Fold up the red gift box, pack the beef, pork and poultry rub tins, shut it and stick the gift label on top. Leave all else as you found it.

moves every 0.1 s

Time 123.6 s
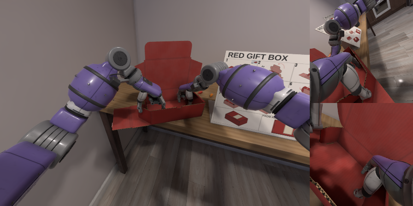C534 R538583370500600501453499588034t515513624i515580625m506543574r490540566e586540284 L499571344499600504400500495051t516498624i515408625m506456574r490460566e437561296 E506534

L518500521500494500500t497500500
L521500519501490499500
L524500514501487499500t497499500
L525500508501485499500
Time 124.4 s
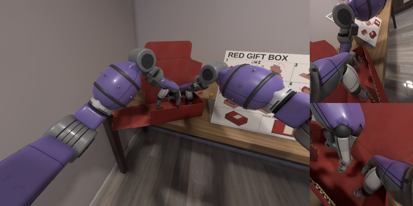C534 R538583370500600500453500588034t515513625i515580625m506543574r490540566e586540284 L517571351499600503409500458051t512499624i515408625m506456574r490460566e448560299 E506534

L508501496t502498501
L499497502500502500500
Ri500499500 L491489508500509501500t503499500
L489478510500511500500
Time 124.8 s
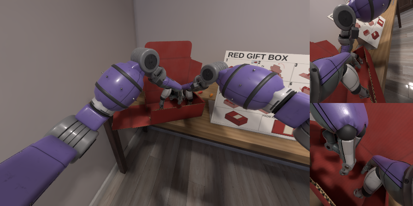C534 R538583370500600500453500588034t515513625i515580625m506543574r490540566e586540284 L518569351499600504410501457049t514497625i515408625m506456574r490460566e449559299 E506534

L492469507499508500500t502500500
L496470503499505500500t501501499e499474507
L499485501
Lt500502499
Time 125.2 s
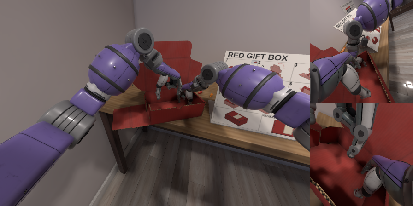C534 R538583370500600500453500588033t515513625i515580625m506543574r490540566e586540285 L516558352500600504406501465050t516497624i515408625m506456574r490460566e449550302 E506534

Lt499501500
hold
hold
hold
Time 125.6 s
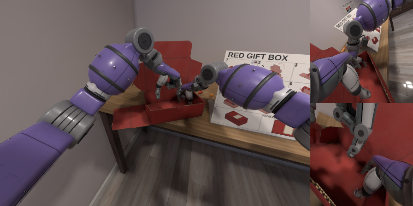C534 R538583370500600500453500588034t515513625i515580625m506543574r490540566e586540285 L516559352499600503406501465051t515498624i515408625m506456574r490460566e449550302 E506534

L477501496503497493500i500502500
Ri500500499 L454500491506493487500t500495496i500508491
Rt501499500i499500500 L442501488507492484500t501490489i501513483
L444501487507493483500t502488486i501509488
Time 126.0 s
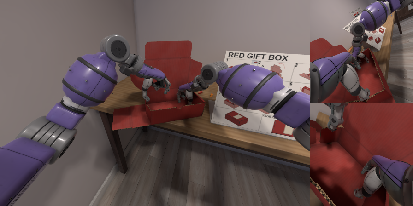C534 R538583370500600500453500588034t514513624i515580625m506543574r490540566e586540284 L501558349514598511411517459040t515492620i515418617m506456574r490460566e433561295 E506534

Ri500500501 L443501487507493483500t500490496i500506501m500500499r500500499
L444501487507493483500t499501497i500500497m500501500r500500501
L445504487506493484500t499499497i500501499m500501500r499500500
Ri500501500 L448510487505494486500t501489493i502510494m500500498r500500498
